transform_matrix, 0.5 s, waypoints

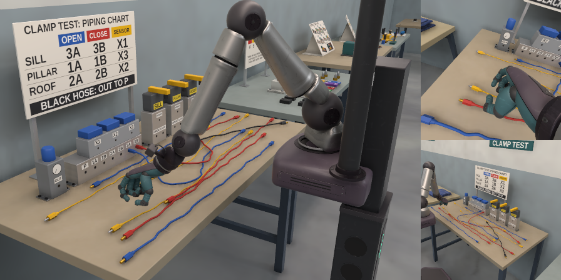R 460 380 65, 3 41 -91, 100 -7 0, 12, tips 17 28 106, 17 66 108, 6 43 74, -10 40 66, -21 39 60. Base. Camera -234 1180 671, 46 -81 -37, -87 -50 2
matrix: 0.065 0.997 0.033 0.460 0.908 -0.073 0.413 0.380 0.414 0.003 -0.910 0.065; gripper: 0.012; thumb: 0.017 0.028 0.106; index: 0.017 0.066 0.108; middle: 0.006 0.043 0.074; ring: -0.010 0.040 0.066; little: -0.021 0.039 0.060
base: 0.000 0.000 0.000

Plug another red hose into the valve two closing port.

matrix: 0.022 1.000 0.009 0.436 0.905 -0.023 0.424 0.421 0.424 -0.001 -0.906 0.029; thumb: 0.017 0.029 0.107; middle: 0.006 0.043 0.073
